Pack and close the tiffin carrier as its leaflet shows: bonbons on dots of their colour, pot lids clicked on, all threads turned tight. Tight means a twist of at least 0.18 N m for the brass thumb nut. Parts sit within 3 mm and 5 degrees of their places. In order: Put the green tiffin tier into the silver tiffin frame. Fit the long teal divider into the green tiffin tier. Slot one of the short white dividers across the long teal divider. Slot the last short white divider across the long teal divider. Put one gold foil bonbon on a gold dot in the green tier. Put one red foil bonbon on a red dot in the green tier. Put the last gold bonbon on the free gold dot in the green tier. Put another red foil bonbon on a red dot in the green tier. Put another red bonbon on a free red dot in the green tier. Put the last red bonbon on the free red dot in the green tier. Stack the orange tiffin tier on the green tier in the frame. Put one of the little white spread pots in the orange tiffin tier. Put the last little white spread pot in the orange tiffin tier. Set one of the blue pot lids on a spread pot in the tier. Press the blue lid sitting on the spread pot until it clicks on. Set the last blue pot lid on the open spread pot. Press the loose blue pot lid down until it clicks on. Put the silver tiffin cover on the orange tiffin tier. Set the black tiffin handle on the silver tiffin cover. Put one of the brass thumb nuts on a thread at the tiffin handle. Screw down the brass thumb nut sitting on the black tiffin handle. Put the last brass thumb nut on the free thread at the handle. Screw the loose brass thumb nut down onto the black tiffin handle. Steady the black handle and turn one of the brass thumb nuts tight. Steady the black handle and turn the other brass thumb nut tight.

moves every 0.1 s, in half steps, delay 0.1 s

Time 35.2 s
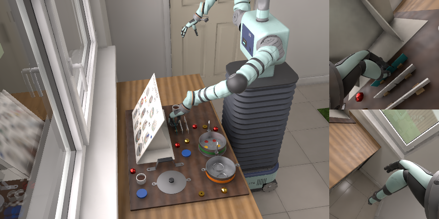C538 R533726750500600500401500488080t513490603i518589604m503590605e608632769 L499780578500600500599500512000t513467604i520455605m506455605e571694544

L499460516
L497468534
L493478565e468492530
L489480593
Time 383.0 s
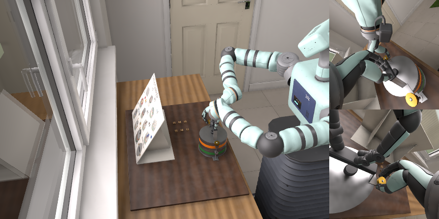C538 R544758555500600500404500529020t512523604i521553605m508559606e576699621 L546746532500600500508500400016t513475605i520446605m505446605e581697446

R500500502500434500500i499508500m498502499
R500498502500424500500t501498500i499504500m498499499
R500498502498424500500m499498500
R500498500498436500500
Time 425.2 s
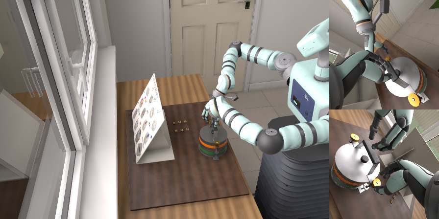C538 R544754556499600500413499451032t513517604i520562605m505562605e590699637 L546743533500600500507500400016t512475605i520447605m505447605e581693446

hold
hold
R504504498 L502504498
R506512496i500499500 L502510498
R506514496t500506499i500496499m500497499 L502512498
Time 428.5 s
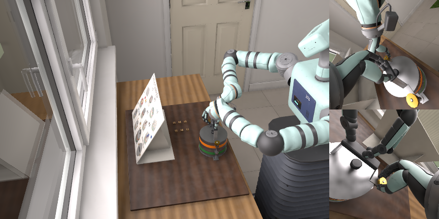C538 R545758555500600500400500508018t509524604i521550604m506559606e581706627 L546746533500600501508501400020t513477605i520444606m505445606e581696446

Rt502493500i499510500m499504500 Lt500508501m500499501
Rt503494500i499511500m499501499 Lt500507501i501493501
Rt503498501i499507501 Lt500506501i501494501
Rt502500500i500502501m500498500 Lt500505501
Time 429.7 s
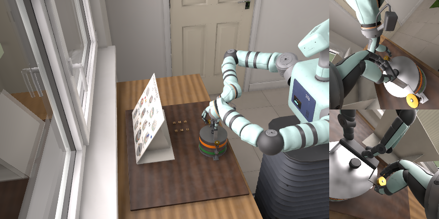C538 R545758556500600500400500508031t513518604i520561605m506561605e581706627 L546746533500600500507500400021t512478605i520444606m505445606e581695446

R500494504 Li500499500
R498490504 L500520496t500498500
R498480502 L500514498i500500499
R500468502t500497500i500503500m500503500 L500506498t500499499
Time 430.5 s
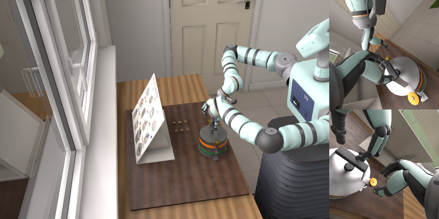C538 R546747558500600500400500508046t512510604i520569605m506569606e582699629 L546741532500600500507500400033t513484605i520437605m505438606e581692445

R527422508 L541404463
R523444506 L541408459t500502500
R512472503 L539436459
R502490502 L537470461
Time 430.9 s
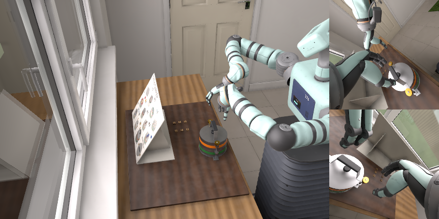C538 R551732560500600500400500508049t512508604i520570605m506570606e585687632 L556721523499600500508500400050t513492605i520429605m505429606e586679434

R500498500 L534520465
L528560472e512526469
L519568481
L513556489
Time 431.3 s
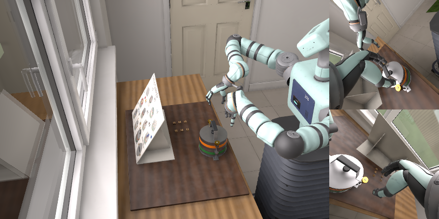C538 R551732560500600500400500508049t512508604i520570605m506570606e585687632 L561729517500600500507500400050t513492605i520429605m505429606e589681427

L508530495
L504508498
hold
L502498500
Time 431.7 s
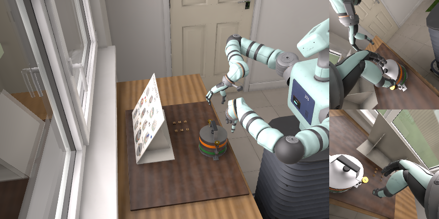C538 R551732560500600500400500508049t512508604i520570605m506570606e585687632 L562735516500600500507500400050t513492605i520429605m505429606e589685426

hold
hold
L502496500
hold
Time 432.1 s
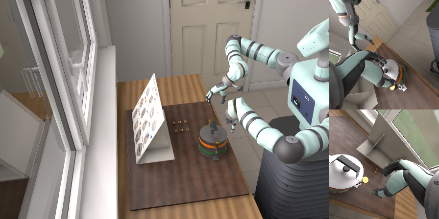C538 R551732560500600500400500508049t512508604i520570605m506570606e585687632 L562735516500600500507500400050t513492605i520429605m505429606e589685426

hold
hold
hold
hold
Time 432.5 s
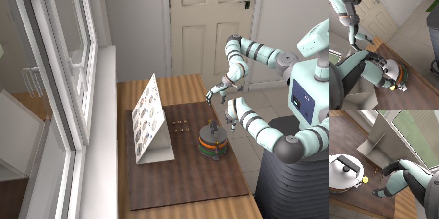C538 R551732560500600500400500508049t512508604i520570605m506570606e585687632 L562734516500600500507500400050t513492605i520429605m505429606e589685426

done
